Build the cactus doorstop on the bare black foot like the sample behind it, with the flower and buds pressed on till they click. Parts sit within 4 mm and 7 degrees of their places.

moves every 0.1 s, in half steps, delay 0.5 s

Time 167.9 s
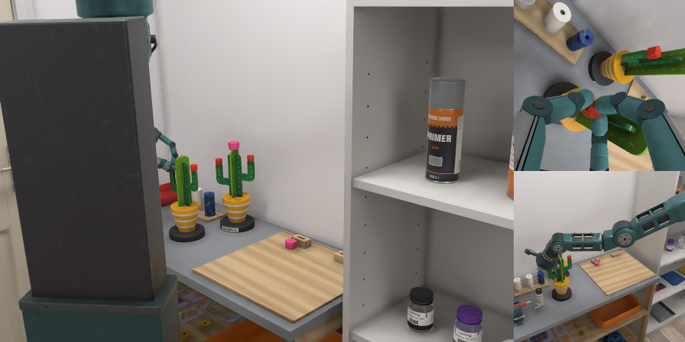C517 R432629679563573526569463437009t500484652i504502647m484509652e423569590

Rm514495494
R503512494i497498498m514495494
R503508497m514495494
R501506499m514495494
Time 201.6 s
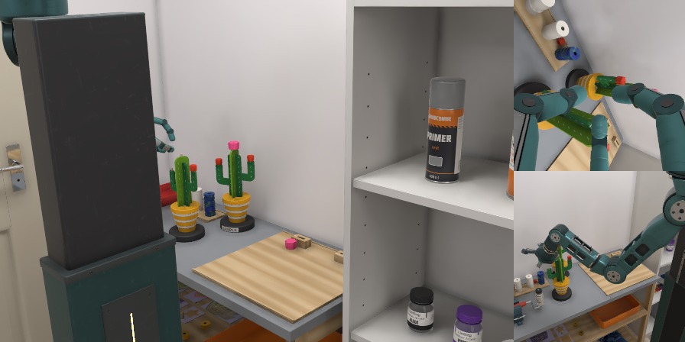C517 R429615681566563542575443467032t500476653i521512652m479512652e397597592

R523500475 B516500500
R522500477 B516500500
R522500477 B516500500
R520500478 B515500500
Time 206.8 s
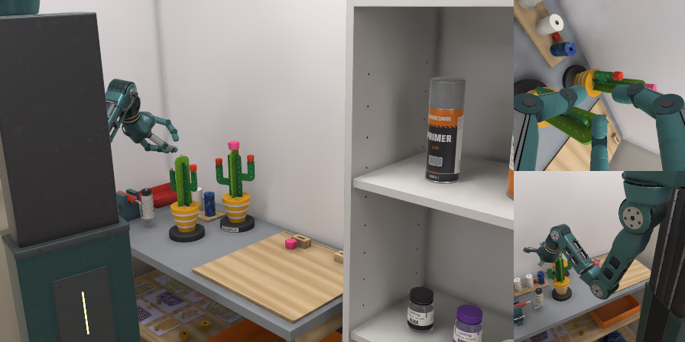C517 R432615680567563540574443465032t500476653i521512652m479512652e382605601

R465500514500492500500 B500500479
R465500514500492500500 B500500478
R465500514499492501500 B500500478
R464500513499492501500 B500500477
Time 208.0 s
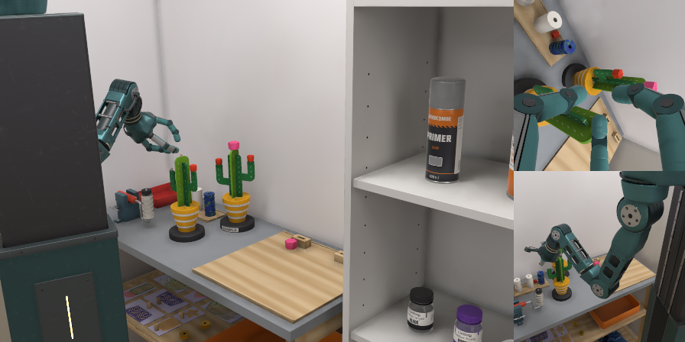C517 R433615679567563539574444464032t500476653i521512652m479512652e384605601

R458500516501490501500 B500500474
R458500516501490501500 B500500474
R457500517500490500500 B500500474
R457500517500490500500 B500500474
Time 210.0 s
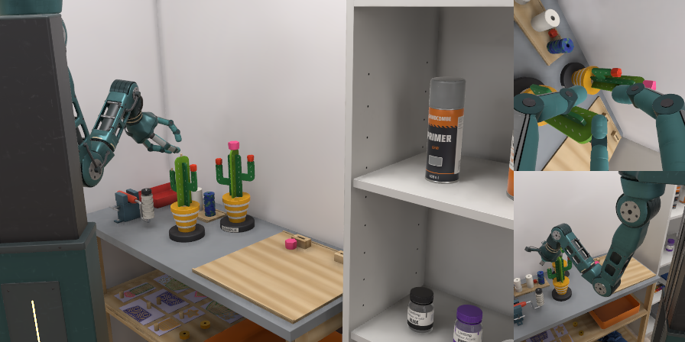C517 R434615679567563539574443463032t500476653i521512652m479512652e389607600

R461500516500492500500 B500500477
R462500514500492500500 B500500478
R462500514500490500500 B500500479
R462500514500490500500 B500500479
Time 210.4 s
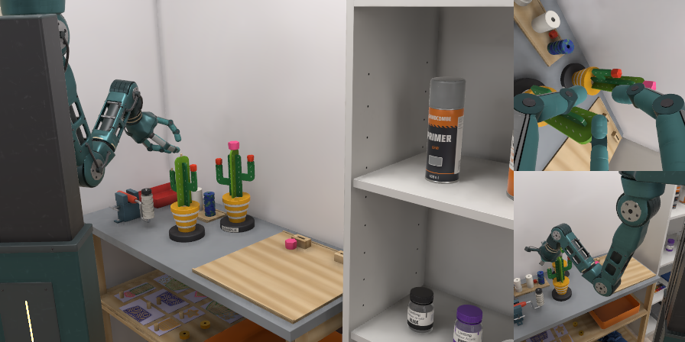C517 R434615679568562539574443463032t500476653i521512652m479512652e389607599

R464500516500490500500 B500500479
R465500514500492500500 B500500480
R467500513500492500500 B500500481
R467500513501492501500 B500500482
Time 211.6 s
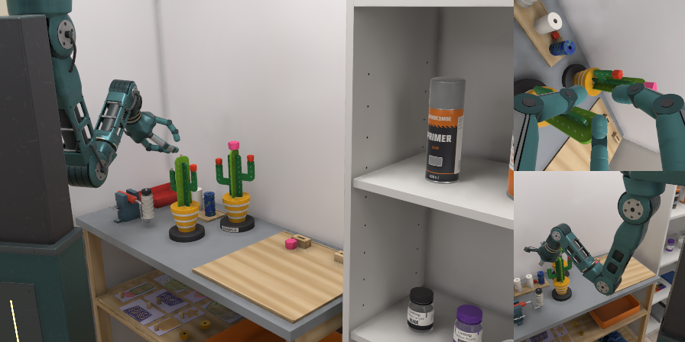C517 R433615680567563540574444464032t500476653i521512652m479512652e392607599

R478500509500494500500 B500500488
R478500509500494500500 B500500488
R479500508500494500500 B500500489
R480500506 B500500491
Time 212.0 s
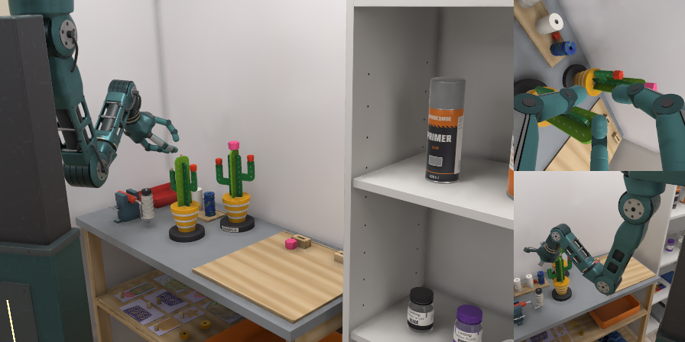C517 R432615680567563540574443464032t500476653i521512652m479512652e392607599

R482500508500496500500 B500500492
R483500506500496500500 B500500492
R486500506500496500500 B500500492
R487500505500496500500 B500500493
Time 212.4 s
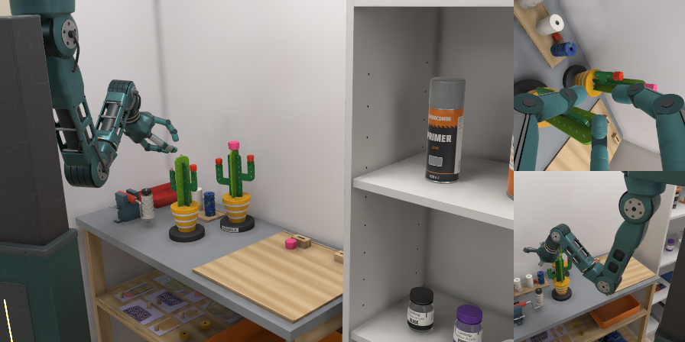C517 R432615680567563540574443465032t500476653i521512652m479512652e393607599

R487500505 B500500495
R487500505500498500500 B500500496
R490500505500498500500 B500500497
R492500503 B500500497
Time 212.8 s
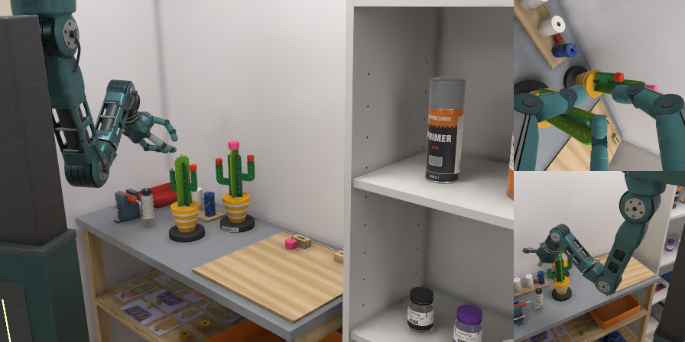C517 R431615680567562540574443465032t500476653i521512652m479512652e393607599

R493500502499498501500
R496500502
R497498503501498501500
R496500502
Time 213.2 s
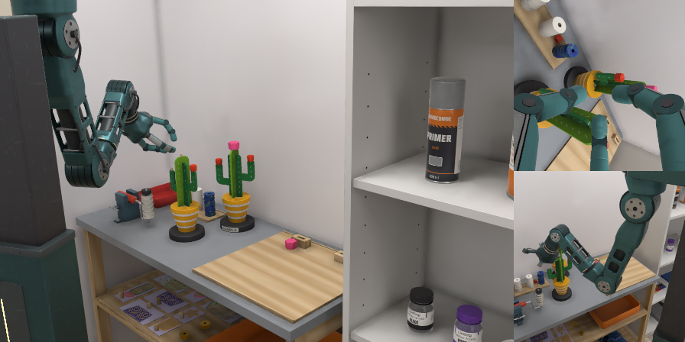C517 R430615681567562541575443465032t500476653i521512652m479512652e393607599

hold
hold
hold
R499494504497492492500t500496500i503502500m497502500
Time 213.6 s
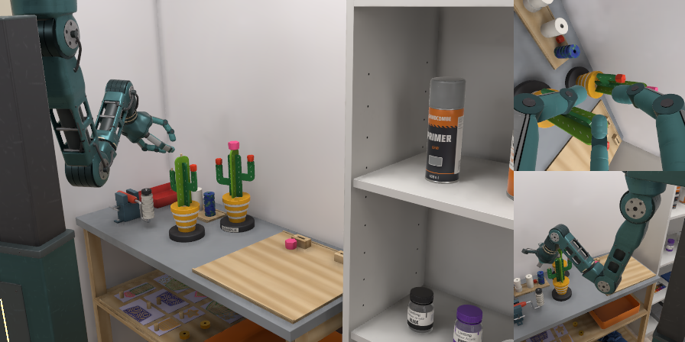C517 R430615681566563541575443466032t500476653i521512652m479512652e393607599

R496490510494482483500t500491500i508505500m492505500
R494494519489472476500t500486500i512507500m487507500
R493504526485468472500t500483500i515509500m485509500
R491510533480464471500t500482500i516509500m484509500
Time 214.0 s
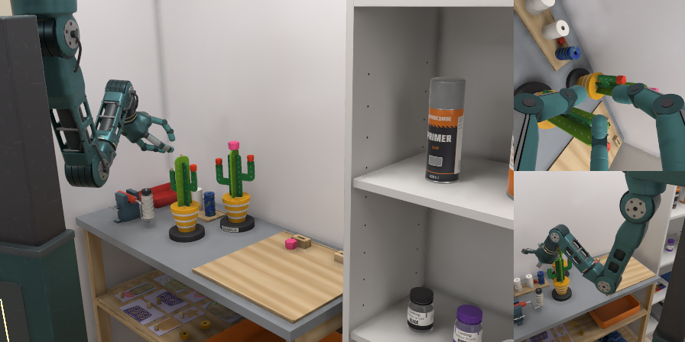C517 R429615681566563542575444466032t500476653i521512652m479512652e393607599

R493512534478464471500t500482500i517510500m483510500
R497514533478466471500t500485500i514508500m486508500
R498514531478466471500
R500512530476466470500
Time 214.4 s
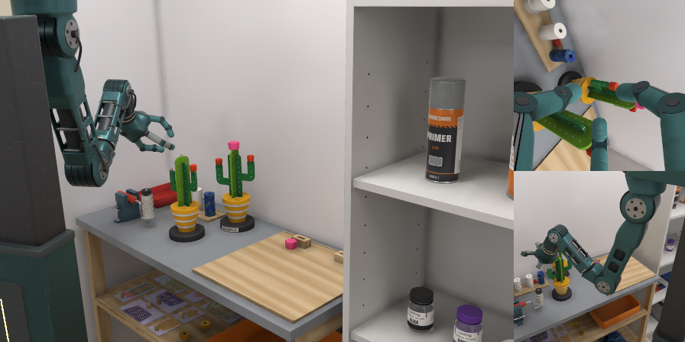C517 R428613683567558547572435477047t500468653i527516653m473516652e392607599

R500512530476468470500
R503512530475470471500
R505510530473470470500
R508508529473470470500
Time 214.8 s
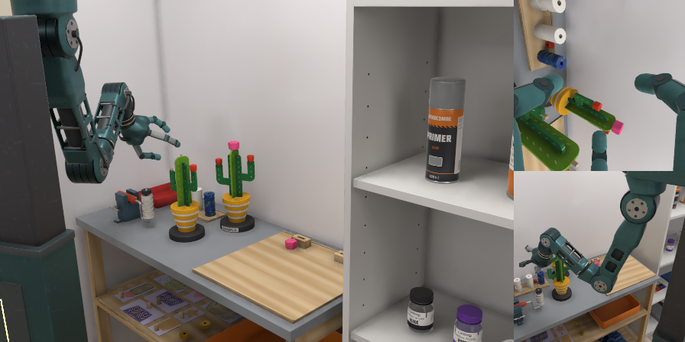C517 R427616691565551556559419506090t500446653i546527653m454527653e392605603

R508508529473470470500
R510506528472470471500
R511504524471470470500
R514502524472472471500
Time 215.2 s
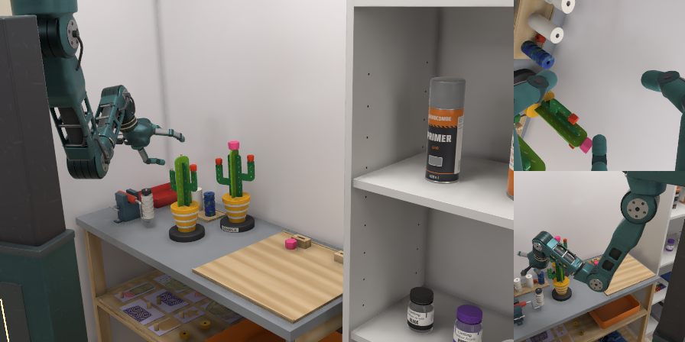C517 R427618697562548562535412532099t500442653i550529653m450529652e391604608

R514502524471472473500
R516498523469472474500
R516498521468472473500
R519498518466470474500
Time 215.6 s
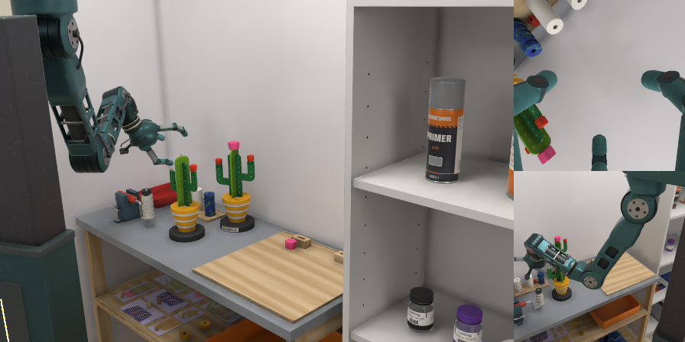C517 R429620704558547566506416555099t500442653i550529653m450529652e391601613

R519496515467470477500
R520494513468470479500
R522494512468470479500
R522496509467470480500
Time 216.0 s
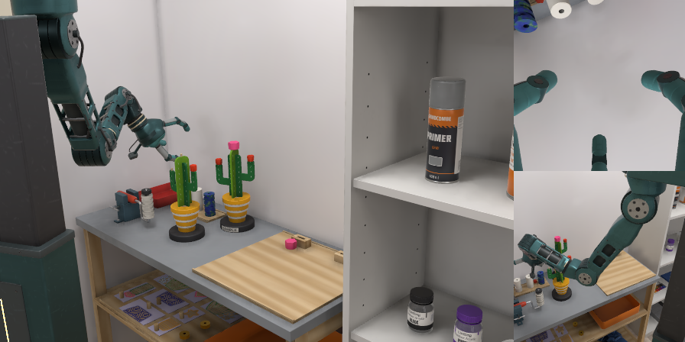C517 R432620709554551568476432570099t500442653i550529653m450529652e391599619

R521496506465468482500
R521498503465466482500
R523502502465466484500
R521506498467466486500
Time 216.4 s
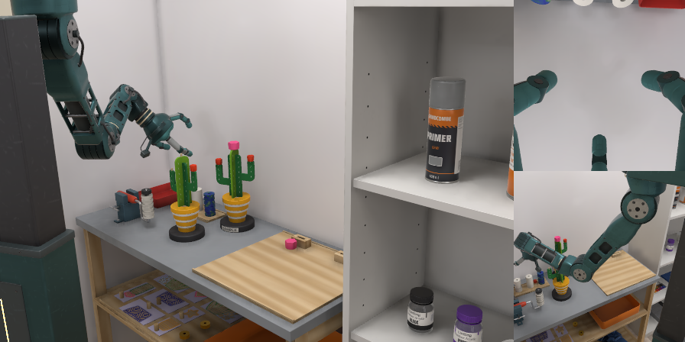C517 R436620712548558566450457575099t500442653i550529653m450529652e393596624

R521508495467466489500
R517514494466464490500
R514516494467464491500
R511518494469464493500
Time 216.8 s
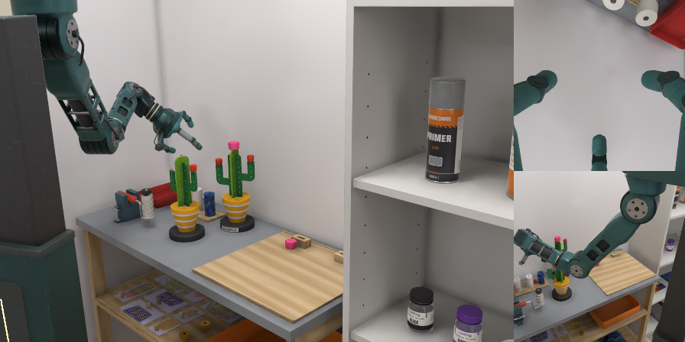C517 R440619713542568561428484568099t500442653i550529653m450529652e395593627

R510520495469462493500
R508524494469460496500
R507526495469460498500
R507526495470460500500
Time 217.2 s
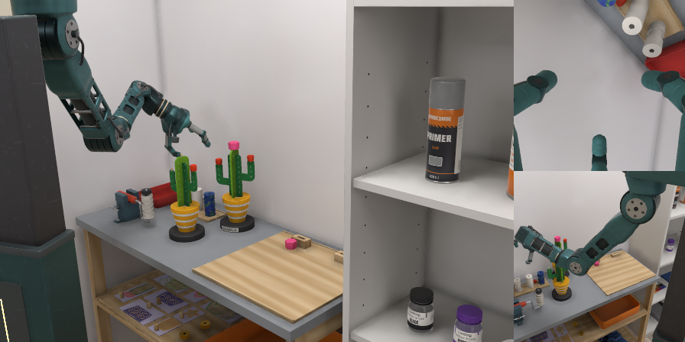C517 R444622713534578552412506548099t500442653i550529653m450529652e398592628

R507528495472460501500
R504530496472458504500
R503528497473458505500
R503530497475458504500
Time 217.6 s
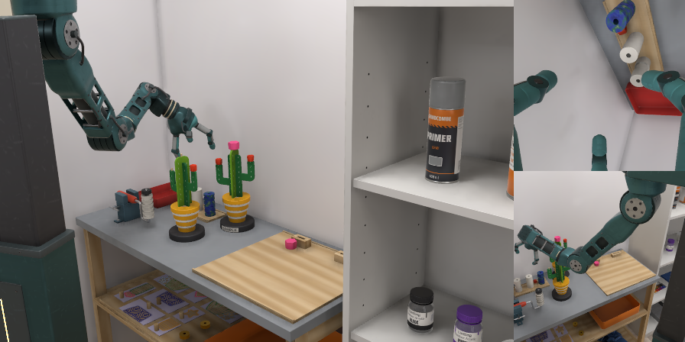C517 R446626711525588540404518519099t500442653i550529653m450529652e400592628

R503534497476456502500
R503538500477454504500
R503540500479456505500
R501538499482460505500
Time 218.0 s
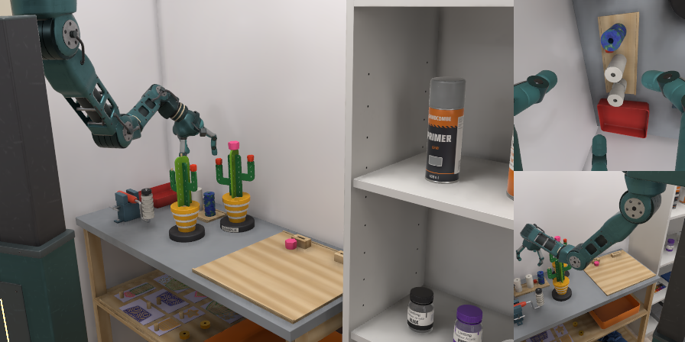C517 R447633710514596526403518485099t500442653i550529653m450529652e404590630

R501538499485464505500
R501548499492478503500
R501556499496490502500
R499540499500498500500
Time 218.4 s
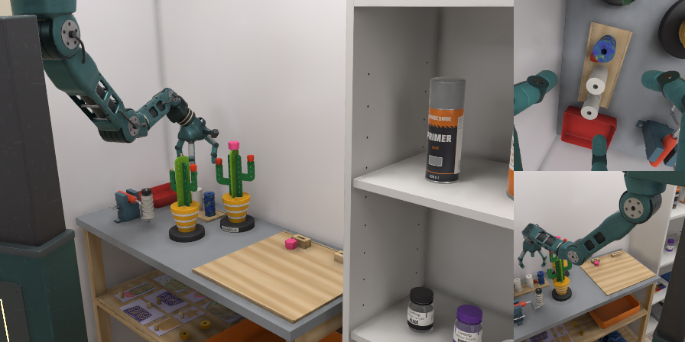C517 R447640709505599511413509452099t500442653i550529653m450529652e407587632

hold
hold
hold
hold
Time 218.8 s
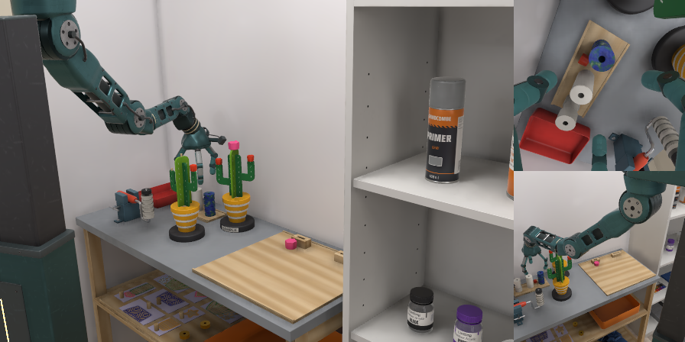C517 R448649709500600500427500432099t500442653i550529653m450529652e411582636

hold
hold
hold
R500502500
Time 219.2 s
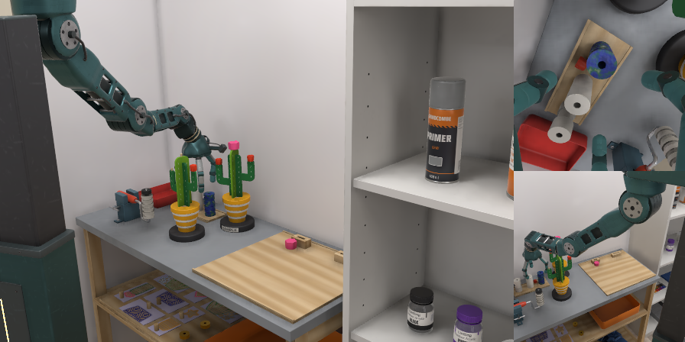C517 R448654708500600500428500431099t500442653i550529653m450529652e411581637

hold
R500502500
R500502500
R500504500e500508500
R500504500e500510500
R500504500e500508500
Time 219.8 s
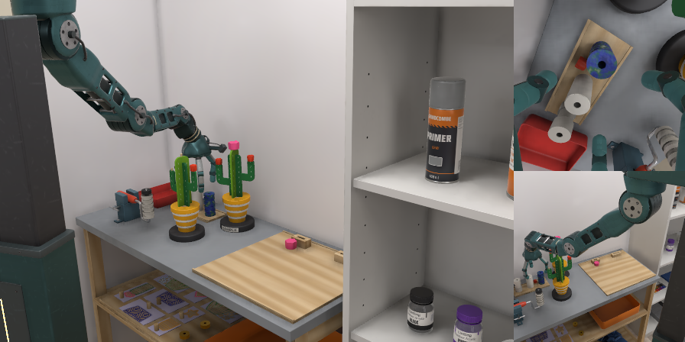C517 R448654708500600500428500431099t500442653i550529653m450529652e411581637

R500504500e500504500
R500506500e500504500
R500506500e500506500
R500506500e500508500
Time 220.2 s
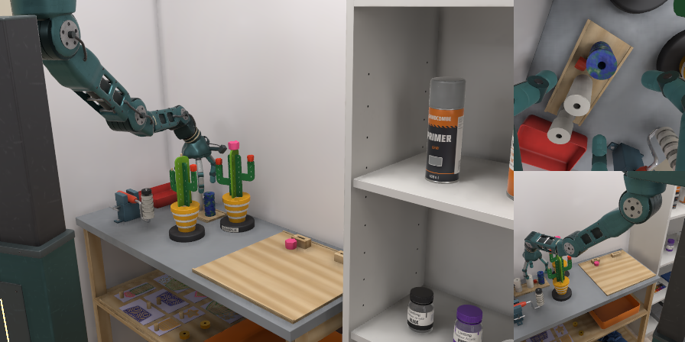C517 R448655708500600500428500431099t500442653i550529653m450529652e411582637

R500506500e500508500
R500508500e500508500
R500508500e500508500
R500508500e500508500
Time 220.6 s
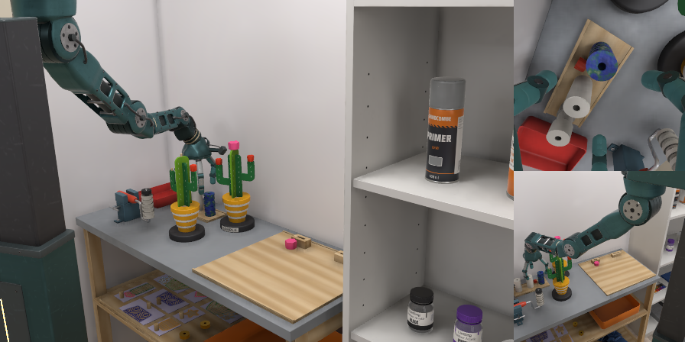C517 R448656708500600500428500431099t500442653i550529653m450529652e411583637

R500508500e500508500
R500510500e500510500
R500510500e500510500
R500508500e500510500
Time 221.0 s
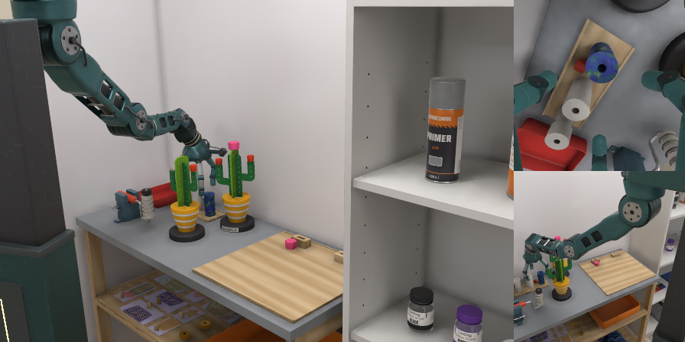C517 R448658708500600500428500431099t500442653i550529653m450529652e411585637

R500508500e500510500
R500510500e500510500
R500512500e500510500
R500510500e500510500
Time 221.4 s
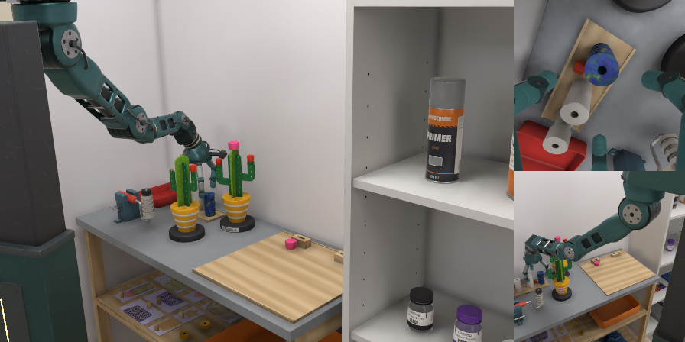C517 R448660708500600500428500431099t500442653i550529653m450529652e411586637

R500510500e500510500
R500510500e500512500
R500512500e500512500
R500510500e500512500
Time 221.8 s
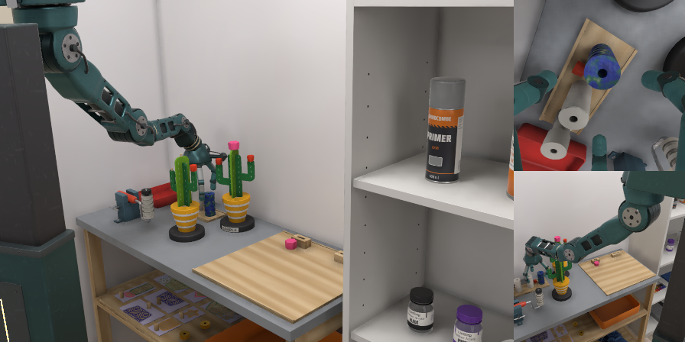C517 R448662708500600500428500431099t500442653i550529653m450529652e411589637

R500510500e500510500
R500512500e500510500
R500512500e500512500
R500510500e500512500
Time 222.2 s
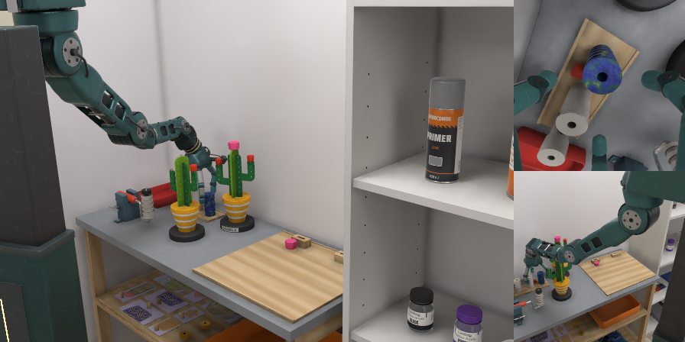C517 R448664708500600500428500431099t500442653i550529653m450529652e411591637

R500510500e500510500
R500510500e500510500
R500510500e500510500
R500510500e500512500
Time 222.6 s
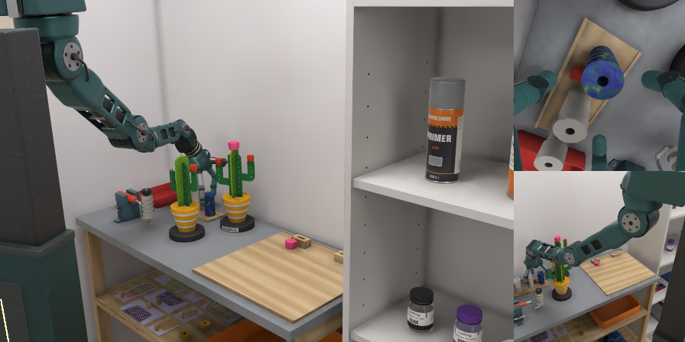C517 R448666708500600500428500431099t500442653i550529653m450529652e411593637

R500510500e500510500
R500510500e500510500
R500510500e500510500
R500510500e500510500
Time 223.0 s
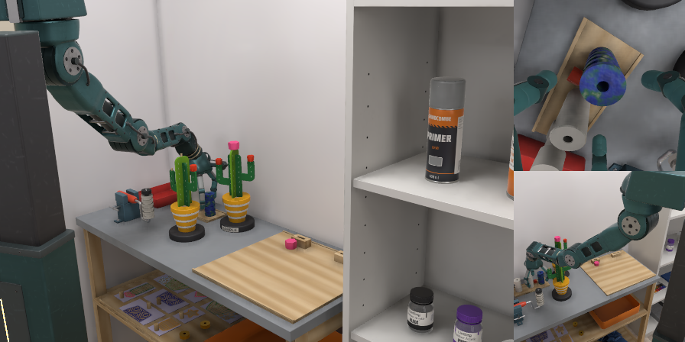C517 R448669708500600500428500431099t500442653i550529653m450529652e411596637

R500510500e500510500
R500508500e500508500
R500508500e500508500
R500508500e500508500
